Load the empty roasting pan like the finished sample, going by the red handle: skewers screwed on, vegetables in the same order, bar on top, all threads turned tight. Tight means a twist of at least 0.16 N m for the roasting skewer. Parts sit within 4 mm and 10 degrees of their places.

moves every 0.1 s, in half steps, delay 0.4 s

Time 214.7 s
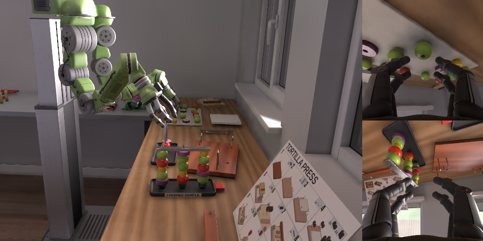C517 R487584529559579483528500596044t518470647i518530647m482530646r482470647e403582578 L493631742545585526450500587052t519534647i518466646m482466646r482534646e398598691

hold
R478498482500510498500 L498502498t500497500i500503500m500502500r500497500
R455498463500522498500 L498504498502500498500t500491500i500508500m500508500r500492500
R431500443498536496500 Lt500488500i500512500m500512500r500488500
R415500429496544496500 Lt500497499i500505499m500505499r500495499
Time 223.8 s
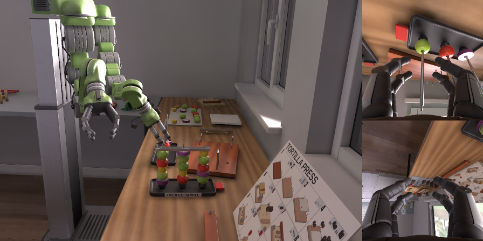C517 R436584484524572435593500536044t518470647i518530647m482530646r482470647e394586580 L480611568552585511477501597050t519533647i518467646m482468646r482532646e416571630

L490472618
L496490626502494500500
L498498626
L498500626504494500500
L498500626504494500500
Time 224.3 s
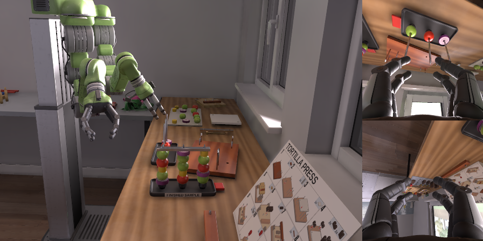C517 R436584484525572435593500536044t518470647i518530647m482530646r482470647e394586580 L474590585552585512475501597050t519533647i518467646m482467647r482532647e413576641

L498500626502494500500
L498502628502494502500
L500502628
L500500626502494500500
L498500628
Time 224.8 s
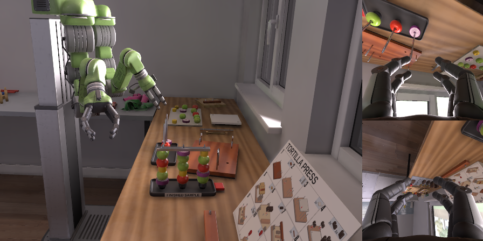C517 R436584484525572435593500536044t518470647i518530647m482530646r482470647e394586580 L473589618551585514472501596050t519533647i518467646m482467647r482532647e407583664

L498502628504494500500
L498502628504494500500
L498502628502494500500
L500506628
L504514626502496500500
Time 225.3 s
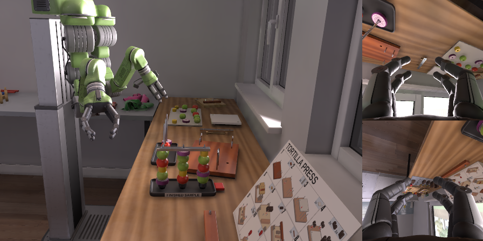C517 R436584484525572435593500536044t518470647i518530647m482530646r482470647e394586579 L473589655550585516468501595050t519533647i518467646m482467647r482532647e398588682

L516532616502494500500
L528552604
L541576583
L551592561502498500500
L553596541
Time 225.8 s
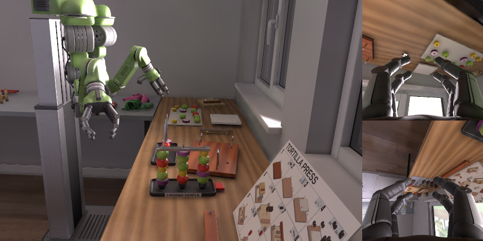C517 R436584485525572435593500536044t518470647i518530647m482530646r482470647e394586579 L474591685550585517465501594050t519533647i518467646m482467647r482532647e390593687

L550592527
L540574517
L526550512
L512526508
hold
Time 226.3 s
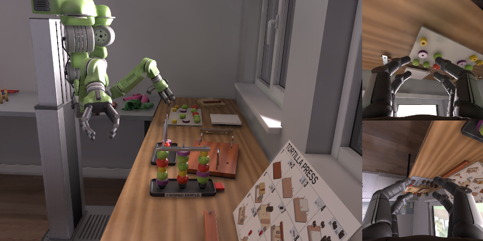C517 R436584485525572435593500536044t518470647i518530647m482530646r482470647e394586579 L486613702549585519464500593050t519533647i518467646m482467647r482532647e389598687

hold
hold
hold
hold
L500502500
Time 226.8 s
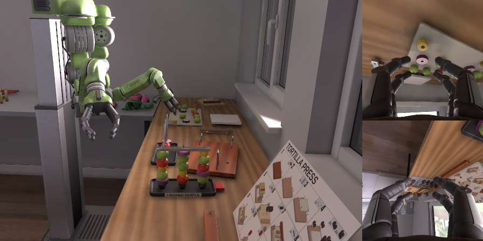C517 R436584485525572435593500536044t518470647i518530647m482530646r482470647e394586579 L492622704549585519464500593050t519533647i518467646m482467647r482532647e390599687

hold
L498500500
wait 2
L504514502t500497500i500503500m500503500r500497500
L508530506502498500500t500498500
L508542506t500495499i500508499m500508499r500492499
L506548504t500497500i500503500m500503500r500497500
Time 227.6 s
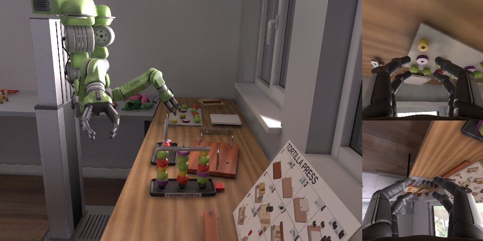C517 R436584485525572435593500536044t518470647i518530647m482530646r482470647e394586579 L492623704549585519464500593050t519533647i518467646m482467647r482532647e390599687

L504542504t500496499i500504499m500504499r500495499
L500532502t500499501i500499501m500499501r500501501
L498516500
hold
L498500502r500501500
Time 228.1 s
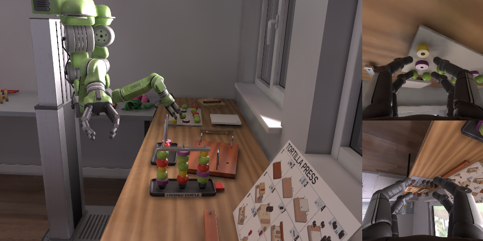C517 R436584485524572435593500536044t518470647i518530647m482530646r482470647e394586579 L494633705549585520463499593040t519528646i518473646m482473646r482527646e389599687

hold
L498500500t500496500i500504500m500504500r500496500
L498502500498500500500t500491500i500509500m500509500r500490500
L496504500t500494500i500506500m500506500r500494500
Lt500495498i500508498m500508498r500493498
Lt500493498i500510497m500509497r500491497
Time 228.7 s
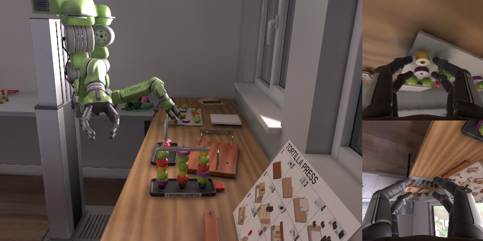C517 R436584485525572435593500536044t518470647i518530647m482530646r482470647e394586579 L494636705549585520463499593040t519527647i518472647m482472647r482528647e388599687

Lt500493498i500510497m500509497
hold
hold
L498494502m500501500
L498474502
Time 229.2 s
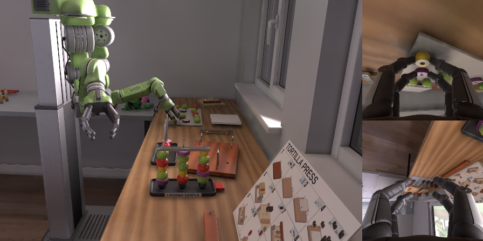C517 R436584485525572435593500536044t518470647i518530647m482530646r482470647e394586579 L494636705549585519463500593025t519520646i518479646m482486645r482514645e388599687

L498450500
L498426490500502500500
L498410476500504500500
L495418448500506500500
L495434418500510500500
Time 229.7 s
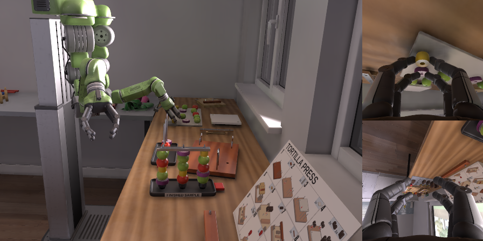C517 R436584485524572435593500536044t518470647i518530647m482530646r482470647e394586579 L493633705549585519463500593025t519520646i518479646m482488644r482512644e389599687

L494448398500514500500
L492458388498514500500
L490462384498514500500
L492462384500516500500
L492464384500516500500
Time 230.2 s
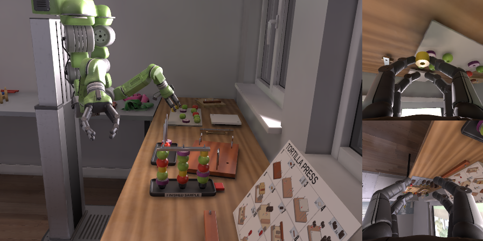C517 R436584485524572435593500536044t518470647i518530647m482530646r482470647e394586579 L493613691551585517469500595025t519520646i518479646m482488644r482512644e395598687

L490464384498516502500
L490462384498516502500
L492462384498516500500
L492462386498514500500
L490460386498514500500
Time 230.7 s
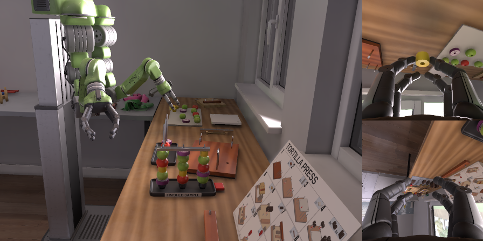C517 R436584485524572435593500536044t518470647i518530647m482530646r482470647e394586579 L491603660552585510482500598025t519520646i518479646m482488644r482512644e404595680

L490462386498516500500
L490466386498514500500
L490472386498512500500
L490478386498508500500
L490488388
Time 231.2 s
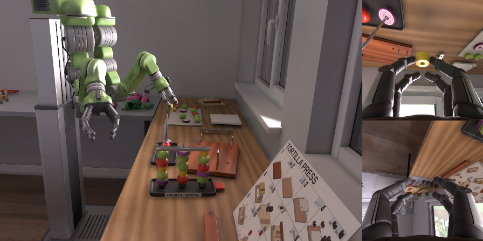C517 R436584484524572435593500536044t518470647i518530647m482530646r482470647e394586579 L489593628553585503495500600025t519520646i518479646m482488644r482512644e414589665

L490494398
L493498422498502498500
L495498448
L498500476
hold
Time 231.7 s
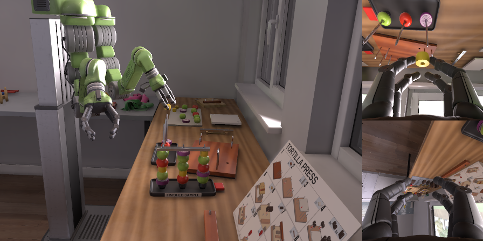C517 R436584484524572435593500536044t518470647i518530647m482530646r482470647e394586580 L487587596552585499502500600025t519520646i518479646m482488644r482512644e419580646

hold
L498498504
L498500502
L498512502
L498524502
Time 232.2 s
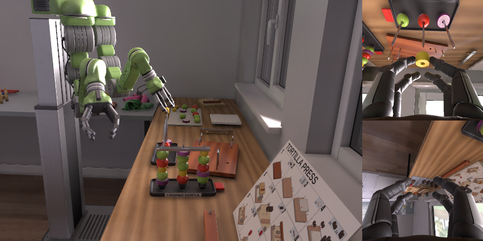C517 R436584484525572435593500536044t518470647i518530647m482530646r482470647e394586580 L486587586553585498503500600025t519520646i518479646m482488644r482512644e419578642

L496528502500502502500
L496528502
L498534502500500500500
L498540502
L498558502
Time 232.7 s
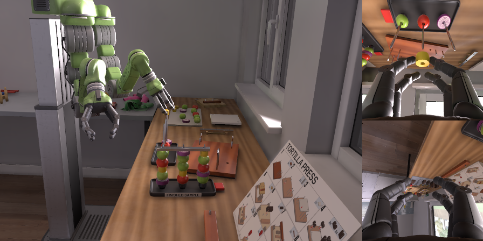C517 R436584484524572435593500536044t518470647i518530647m482530646r482470647e394586580 L486591586553585498503500600025t519520646i518479646m482488644r482512644e418579643

L498576502
L498588504
L496588504
L496574502
L496556502
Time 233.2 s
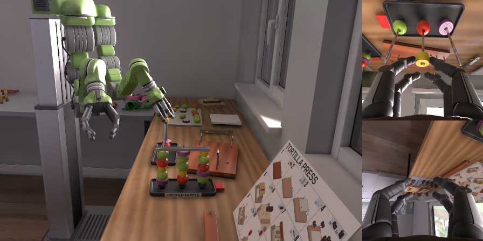C517 R436584484525572435593500536044t518470647i518530647m482530646r482470647e394586580 L486604586552585498503500600025t519520646i518479646m482488644r482512644e416584647

L498530502
hold
hold
L498498502
hold
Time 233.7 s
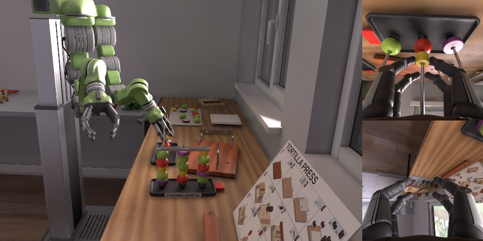C517 R436584484525572435593500536044t518470647i518530647m482530646r482470647e394586580 L485624586552585498503500600025t519520646i518479646m482488644r482512644e413588652

hold
hold
L498496504
hold
L498498502
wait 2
L498500502t500497499i500504499
Lt500501500i500501500
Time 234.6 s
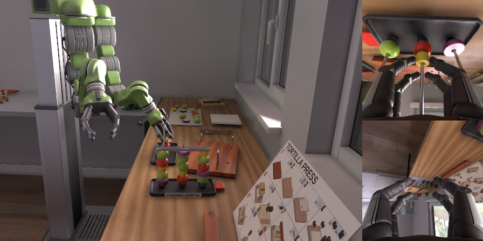C517 R436584484525572435593500536044t518470647i518530647m482530646r482470647e394586580 L486624586553585498503500600025t519520647i518479646m482488644r482512644e413588652

L498500502i500499500m500499500r500501500
Lt500501500i500498500m500498500r500502500
Lt500502500i500498500m500497500r500503500
L494498502t500503500i500497500m500496500r500504500
L476492502t500508500i500492500m500488502r500512502
L452486505i500494500m500487502r500513502
L426478515500496500500i500497500m500489502
L412472529500492500500r500506501
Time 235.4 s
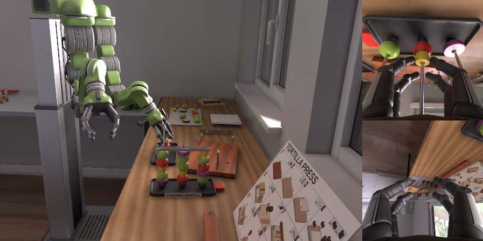C517 R436584484524572435593500536044t518470647i518530647m482530646r482470647e394586580 L485624586553585498503500600031t519523647i518476647m482485644r482515644e413588652

L425474555502486500500m500497501
L451480579502478500500m500498500
L486488600500470500500r500501500
L514494614500466500500
L530498620502464502500
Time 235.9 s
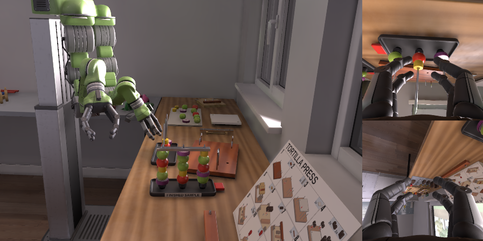C517 R436584484525572435593500536044t518470647i518530647m482530646r482470647e394586580 L468618593553585501498500600043t519530647i518471647m482472647r482528646e405592658

L536500619502464502500
L538500619502464500500
L536500619502464500500
L536500619502464500500
L536500619502464498500
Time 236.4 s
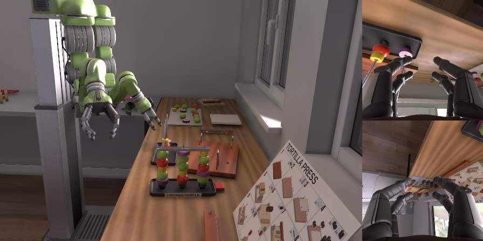C517 R436584484525572435593500536044t518470647i518530647m482530646r482470647e394586580 L470617622550585515469501595043t519530647i518471647m482471646r482529647e401595672

L538500621502464498500
L536500621502464500500
L536500619502464500500
L536500617502464500500
L536498619502464500500
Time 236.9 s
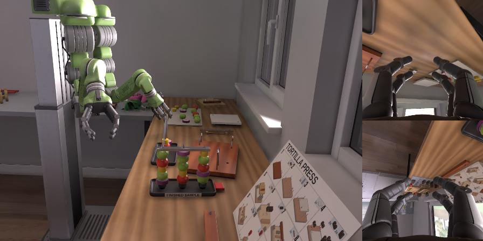C517 R436584484525572435593500536044t518470647i518530647m482530646r482470647e394586579 L480617654542585531441501580043t519530647i518471647m482471646r482529647e400596680

L536498619502464498500
L536502619502466498500
L536502619502470500500
L536504617502474500500
L538508615502478500500
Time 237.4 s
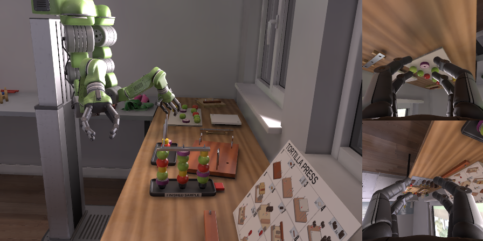C517 R436584484525572435593500536044t518470647i518530647m482530646r482470647e394586579 L490617686530585543418500557043t519530647i518471647m482471646r482529647e405596682

L536512611502484498500
L532512603502490498500
L525512582
L519508556500498498500
L509504530
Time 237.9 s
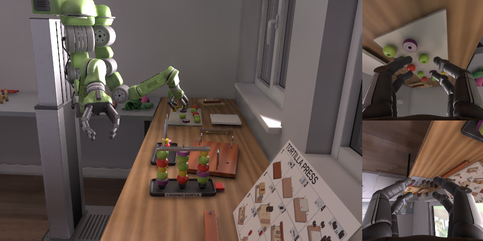C517 R436584485525572435593500536044t518470647i518530647m482530646r482470647e394586579 L500619716519585549407499538043t519530647i518471647m482471646r482529647e416594687

hold
L498500502502500500500
L498498500
hold
L498502502t500502500i500497500m500497500r500503500
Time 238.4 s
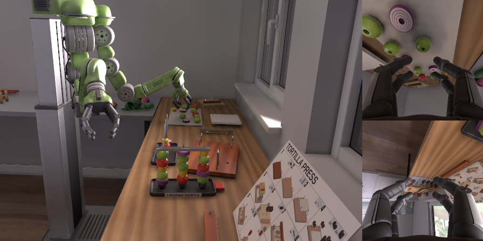C517 R436584485525572435593500536044t518470647i518530647m482530646r482470647e394586580 L504621729518585549406500535043t519530647i518471647m482471646r482529647e420593690

L500514506t500504500i500495500m500495500r500505500
L502528508t500504500
L502542508
L500550508
L500544506498500498500
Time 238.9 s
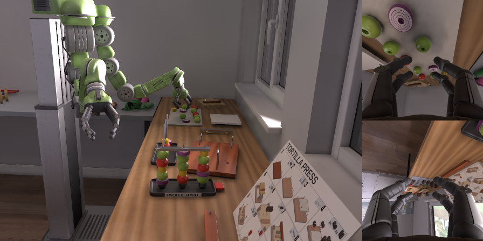C517 R436584485525572435593500536044t518470647i518530647m482530646r482470647e394586580 L504623729518585550406499535047t519532647i518469647m482469646r482531647e420594690

L498530502
L498514500
L498504500
hold
hold
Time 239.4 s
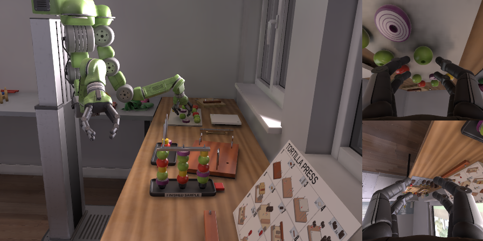C517 R436584485525572435593500536044t518470647i518530647m482530646r482470647e394586579 L505634731518585549406500535052t519534647i518466647m482466646r482534646e418595691

L496502500502500500500t500494500i500506500m500505500r500495500
L496504500t500489500i500512500m500511500r500489500
Lt500489500m500512500r500488500
Lt500496499i500506499m500506499r500494499
Lt500495498i500509497m500505498r500495498
hold
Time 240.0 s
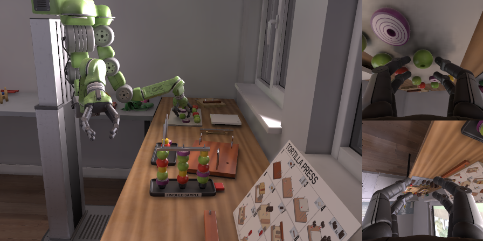C517 R436584485524572435593500536044t518470647i518530647m482530646r482470647e394586579 L504635731518585550406500535041t519528647i518471647m482470646r482529647e417595690

Lt500491498i500511497m500506499r500494499
L498494500i500510498
L498474500
L498448498
L496424486500504500500
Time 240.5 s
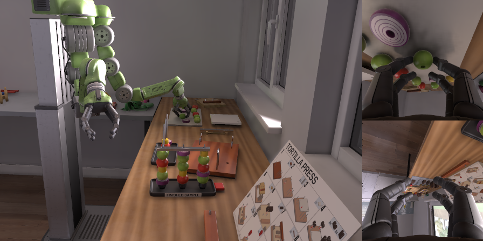C517 R436584485524572435593500536044t518470647i518530647m482530646r482470647e394586579 L504635731518585550406500535036t519526647i518474646m482480645r482520645e417595690

L493414468500510500500
L489426436500522502500
L484444406500532502500
L482460388500540500500
L482466382500542500500
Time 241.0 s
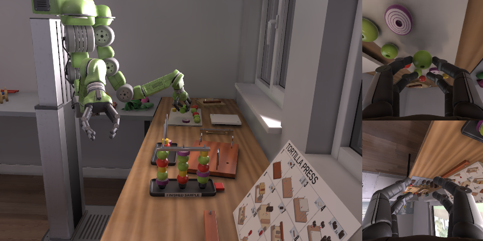C517 R436584485524572435593500536044t518470647i518530647m482530646r482470647e394586580 L504620727521585549408500539036t519525647i518473647m482484644r482516645e419594690

L482470378500542502500e478506478
L480470378498544502500e484504480
L480472378498544500500e486502480
L482472378498544500500e492496480
L480470378500544502500e498494478
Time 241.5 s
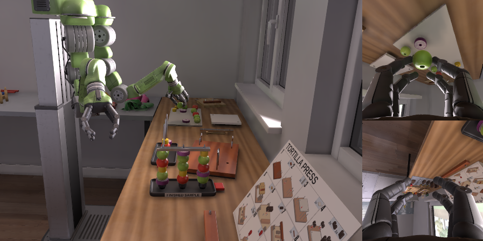C517 R436584485524572435593500536044t518470647i518530647m482530646r482470647e394586579 L500609698536584540427499568036t519525647i518473647m482484644r482516645e412595684

L480468378498544502500e506494474
L480470378498544500500
L480470378498544500500
L478470378498544500500
L478470378498544502500
